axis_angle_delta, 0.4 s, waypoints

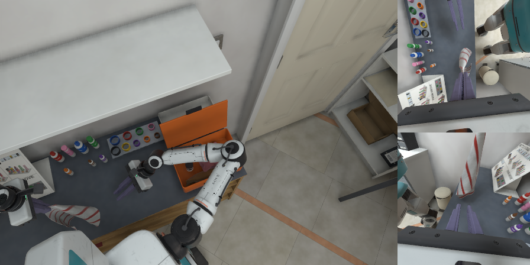R 370 -112 157, 12 81 -58, 99 -16 -1, 20. L 421 79 367, 1 0 -100, -97 22 -1, 2. Base. Camera -13 -242 1281, 31 -26 -91, -65 -76 -1

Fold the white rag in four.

right position: 0.0 0.0 0.0
left position: -0.2 -0.4 0.0; rotation: -0.88 0.33 -0.33 0.2; gripper: 0.3
base: 0.0 0.0 0.0
